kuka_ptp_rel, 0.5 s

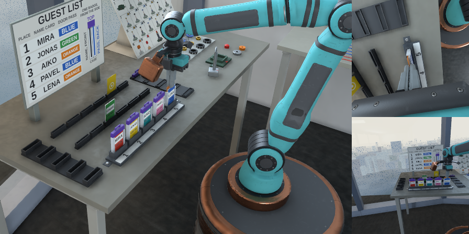R joints -15 -19 124 0 74 -70, 439 105 891, 0 1 -100, -100 9 0, 1. Camera -102 1331 1666, 32 -76 -57, -91 -42 6

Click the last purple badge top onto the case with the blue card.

PTP_REL {A1 0.58, A2 0.24, A3 -1.13, A4 0.01, A5 0.93, A6 -0.57}
GRIP(23.6)
